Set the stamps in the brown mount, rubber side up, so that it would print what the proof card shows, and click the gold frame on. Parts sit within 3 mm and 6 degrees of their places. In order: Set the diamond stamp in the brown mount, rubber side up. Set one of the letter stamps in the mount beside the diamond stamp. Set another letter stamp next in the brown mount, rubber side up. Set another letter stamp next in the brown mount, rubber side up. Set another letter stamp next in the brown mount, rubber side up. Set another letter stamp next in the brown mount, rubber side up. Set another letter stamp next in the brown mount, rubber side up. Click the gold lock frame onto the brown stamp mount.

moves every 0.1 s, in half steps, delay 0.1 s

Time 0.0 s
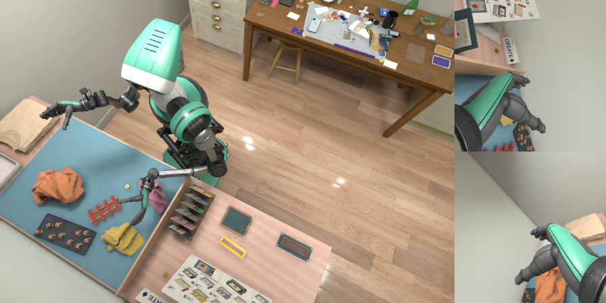C566 R309739393452512413412488547096t515488623i521606624m504606625r487607622l472604602e354810468 L381796304419483444449473582096t515512623i521394624m504394625r487393622l472396602e486813368

hold
L509494494
L521486483500498500500
L536474469
L551466458500496500500
L560460452500496500500
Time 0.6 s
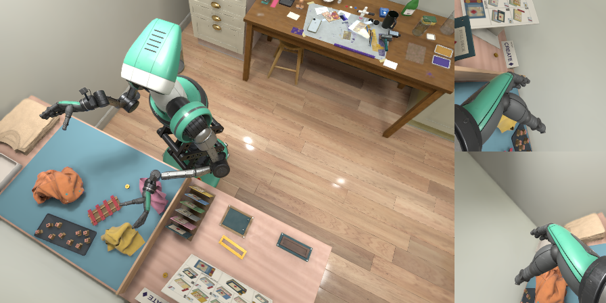C566 R309739393452512413412488546096t515488623i521606624m504606625r487607622l472604602e354810468 L387792300420483443448473581096t515512623i521394624m504394625r487393622l472396602e489811367

L563458448500496500500
L563458448500494500500
L563458448500494500500e543464484
L561458450500496500500e542462485
L563458448500496500500e540464491
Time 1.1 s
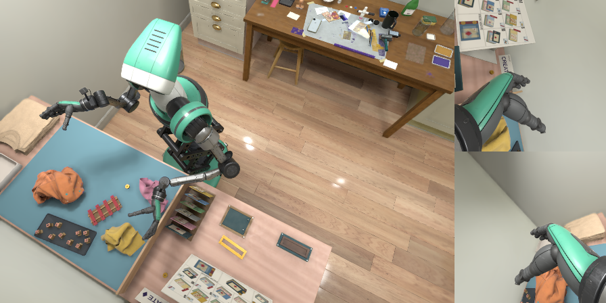C566 R309739393452512413412488546096t515488623i521606624m504606625r487607622l472604602e354810468 L403782286422483440445473579096t515512623i521394624m504394625r487393622l472396602e501803363

L554464454500494500500e529474496
L541472465e518482498
L525482481e512490501
L510492492e504496501
hold
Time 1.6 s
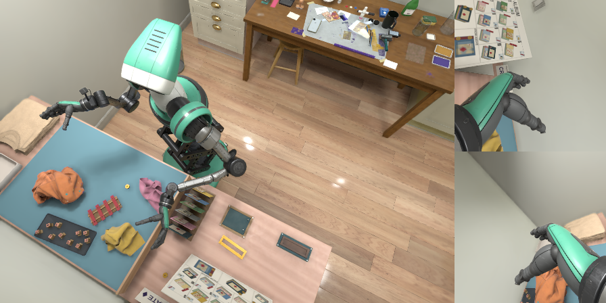C566 R309739393452512413412488546096t515488623i521606624m504606625r487607622l472604602e354810468 L415774277423483438443473578096t515512623i521394624m504394625r487393622l472396602e509796361

hold
hold
R502492501 L502494501e494506508
R503474502e502478501 L502476501499500502500e484508520
R503458502e504460505 L502458501e478498524
R501452503e505450506 L502454501e480484522
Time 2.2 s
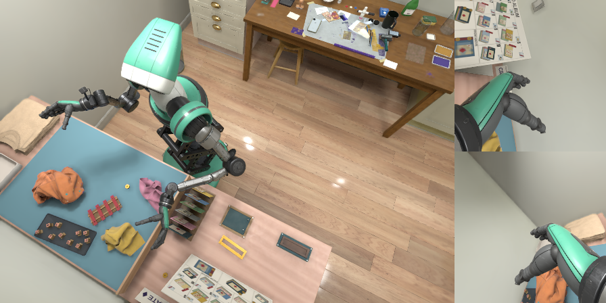C566 R309737393452512413412488546096t515488623i521606624m504606625r487607622l472604602e353808467 L415772277424483438443473577096t515512623i521394624m504394625r487393622l472396602e507797363

R499460502500500500500e509454511 L502460501e482478519
R498472499e509466511 L500472500e484484516
R498490496e504484508 L498490499e488496511
Le494504505
hold
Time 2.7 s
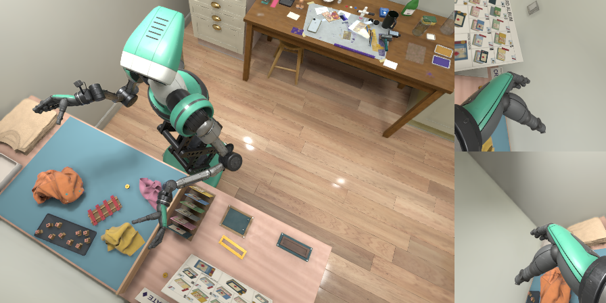C566 R309728394452512413412488546096t515488623i521606624m504606625r487607622l472604602e355797470 L415763277424482438443473578096t515512623i521394624m504394625r487393622l472396602e503793368

R500498500
hold
hold
Ri499500500m500493500r500499500
Ri497500500m500467494r500480501l501492504
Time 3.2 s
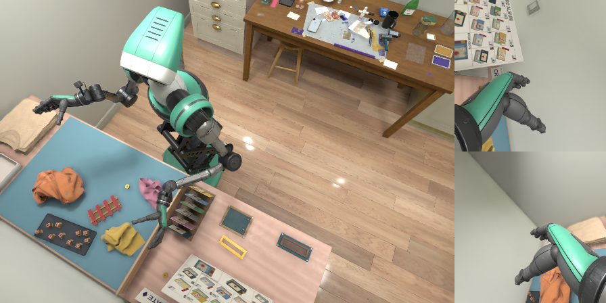C566 R309728393452512413412488547096t515488623i521606624m504606625r487607622l472604602e355798469 L415764277424483438443473578096t515512623i521394624m504394625r487393622l472396602e503794368

Ri495500500m501445473r501448487l503463506
Rm502451457r502438457l507439486
Ri497500500m502474462r502461448l506449460
Rm501493480r502488463l504476456
Rm500498493r501499488l500497475 L500500500
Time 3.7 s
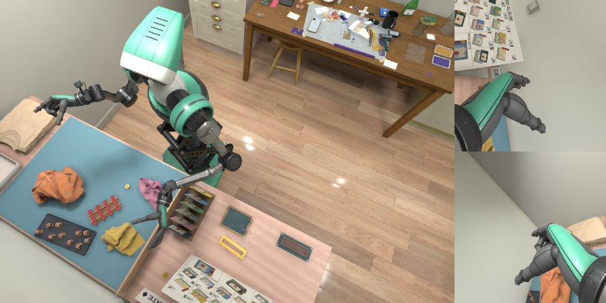C566 R309728393452512413412488546072t515488623i516604624m506545584r489540582l478542588e355798469 L415764277424483438443473578096t515512623i521394624m504394625r487393622l472396602e503794368

Rm500500495r500500498l500500492
Rr500500498
Rl501500498 B500499504
Rr500500498 B499498512
Rr500500498l500500498 B498496521
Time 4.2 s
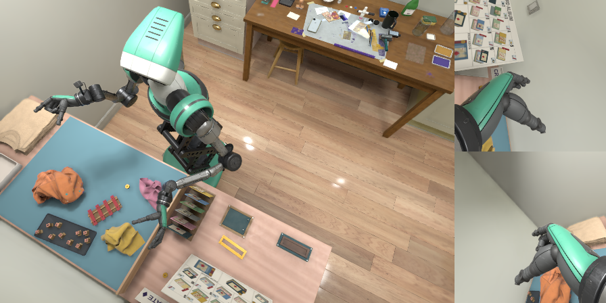C566 R309728393453512413412488546072t515488623i515605624m506544575r490540568l479538562e355798469 L415764277424483438443473577096t515512623i521394624m504394625r487393622l472396602e503794368

B497494529
Rl500500499 B496492537
B495491545
B494490552
B494489559
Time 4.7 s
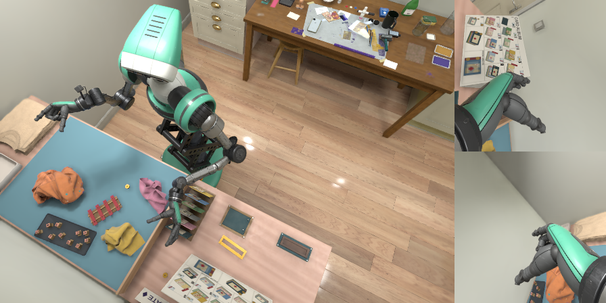C566 R314728382463512408407488536072t515488623i515605624m506544575r490540566l479539560e351798463 L433764279432483429434473570096t515512623i521394624m504394625r487393622l472396602e510794381

B494487565
B494486570
B493485574
B492484578
B492484582
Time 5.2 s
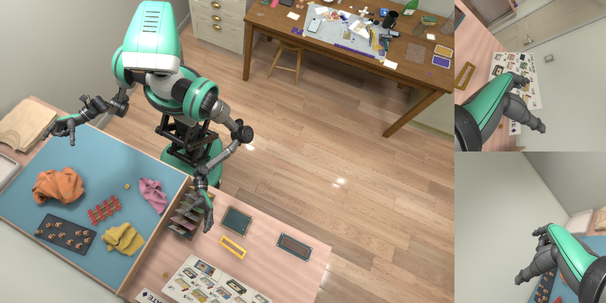C566 R330728362486512402401488512072t515488623i515605624m506544575r490540566l479539560e346798450 L470764291451483415419473552096t515512623i521394624m504394625r487393622l472396602e520794408

B492483584
B492483584
B492483584
R497500501 B493483584
B493483582
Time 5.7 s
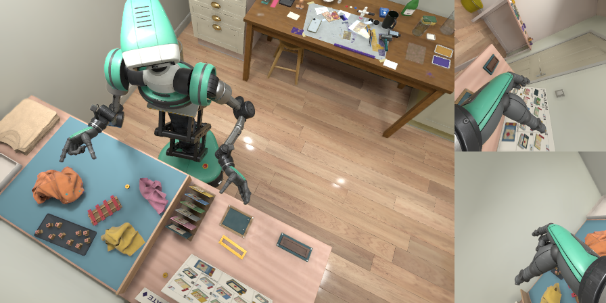C566 R355728344517512402402488482072t515488623i515605624m506544575r490540566l479539560e344798432 L511764319479483404407473525096t515512623i521394624m504394625r487393622l472396602e523794445

B493484579
B493485576
B493486572
B493487567
B494488561
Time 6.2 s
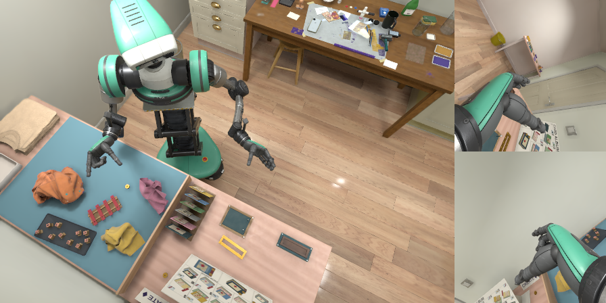C566 R383728334544512411412488454072t515488623i515605624m506544575r490540566l479539560e347798415 L539764354507483402404473498096t515512623i521394624m504394625r487393622l472396602e515794479

B495489555
B495491548
B496492540
B497494532
B497495524
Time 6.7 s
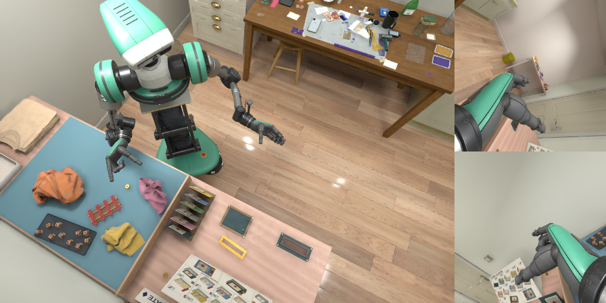C566 R403728332561512421422488438072t515488623i515605624m506544575r490540566l479539560e352798404 L553764382526483405406473479096t515512623i521394624m504394625r487393622l472396602e504794499

B498497515
B499499507
hold
hold
hold
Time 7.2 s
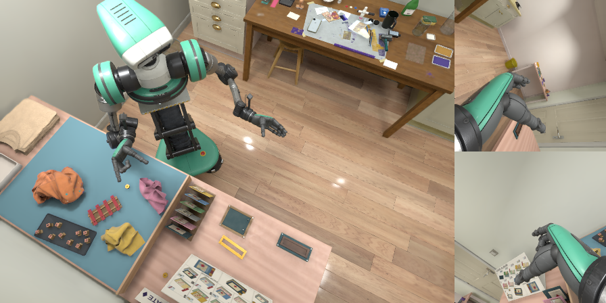C566 R409728332565512425426488434072t515488623i515605624m506544575r490540566l479539560e354798402 L555764390531483407407473474096t515512623i521394624m504394625r487393622l472396602e501794504

hold
hold
R487512494502502504500t500505501i500491501
R476526486503504509500t500510501i500485501
R464540478503506514500t500512501i500485501
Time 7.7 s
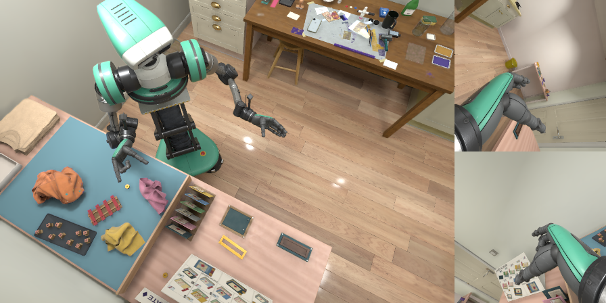C566 R408729331564513424425487435069t515489623i515602625m506544575r490540566l479539560e353798402 L555764390531483407407473474096t515512623i521394624m504394625r487393622l472396602e501794504

R455550474505508518500t500513500i500487500
R443560470506508523500t500512500i500487500e432502531
R434566466506508526500t500513500i500488500e422496536
R428570467508508530500t500512500i500488500e422492538
R427570469510506531500t500511500i500495500e427488539
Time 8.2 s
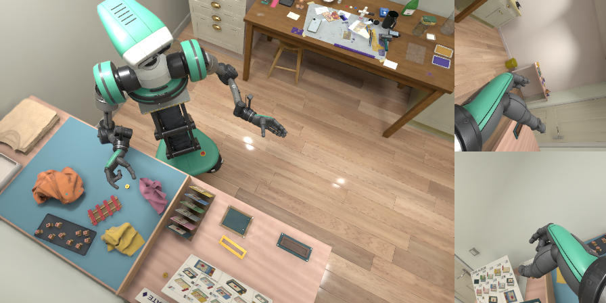C566 R395744324555527421425476439037t515509624i515578625m506544575r490540566l479539560e338799410 L555764390531483407407473474096t515512623i521394624m504394625r487393622l472396602e501794504

R424566469510504531500t500510500i500495500e427482539
R421564470509504528500t500501500i500499500e431476537
R418560470511502527500t500507499i501488498m500500498r500501499l500501498
R414558470513500524500t500501500i500498500m500500499r500501500l500500499
R411554467513500516500t500504500e447468531
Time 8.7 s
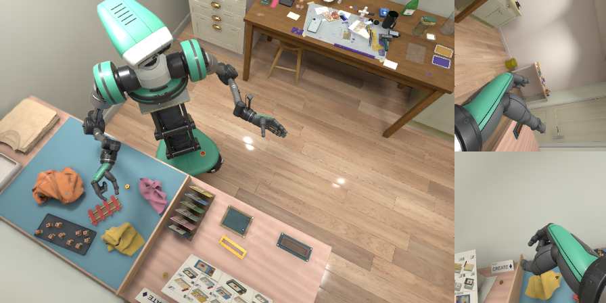C566 R374762315543547423431462438020t515521624i516569625m506544574r490540566l479539560e319794420 L555764390531483407407473474096t515512623i521394624m504394625r487393622l472396602e501794504

R411550467513500509500t501513497i501490497m500500499r500500499l500500499
R408546468514502505500t500501500i500501500m500500501r500500501l500500501
R405542465514504500500t499498501l500500501e469474513
R406542464517508500500i499507502r500500501e473472501
R410544462519512501500e478472490
